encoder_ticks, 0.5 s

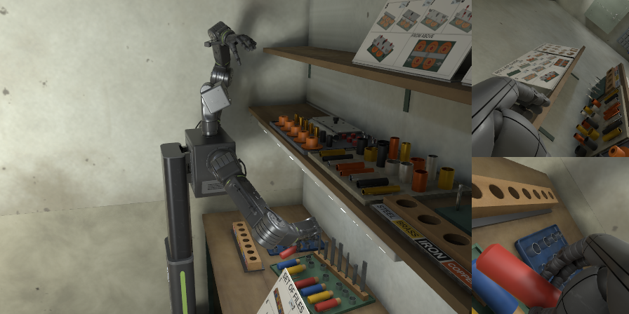R joints 26 65 -58 108 107 -49 -91, 360 -197 912, 14 19 -97, -24 96 15, 24, tips 13 20 104, 20 58 105, 6 57 105, -8 33 49, -18 33 44. L joints 157 21 -63 81 124 -65 25, 181 -84 1701, 30 -53 -80, -18 79 -59, 81, tips 13 10 103, 18 -89 104, 3 -90 105, -11 -90 102, -24 -88 86. Torso joints 850. Base. Camera -227 -1563 1816, 23 92 -32, 97 -25 -2
2339,2791,1388,3280,3261,1486,1007,24,13,20,104,20,58,105,6,57,105,-8,33,49,-18,33,44,3829,2289,1336,2965,3463,1311,2328,81,13,10,103,18,-89,104,3,-90,105,-11,-90,102,-24,-88,86,850,0,0,2048

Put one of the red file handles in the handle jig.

2279,2702,1320,3425,3014,1731,1016,10,15,37,100,19,47,102,5,50,102,-8,34,48,-18,34,43,3829,2288,1336,2964,3463,1311,2327,81,13,10,103,18,-89,104,3,-90,105,-11,-90,102,-24,-88,86,850,0,0,2048
